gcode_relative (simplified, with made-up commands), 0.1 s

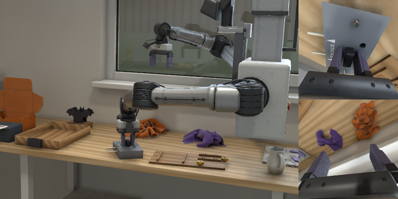R 528 -347 389, 1 0 -100, 93 -36 1, 94. L 585 -57 51, 0 0 -100, -83 -56 0, 30. Base. Camera -89 1671 577, 31 -93 -17, -95 -32 3

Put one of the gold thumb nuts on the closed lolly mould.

T2 G91 G1 X0.0 Y0.0 Z7.0 A0.0 B0.0 C0.0 S43.8
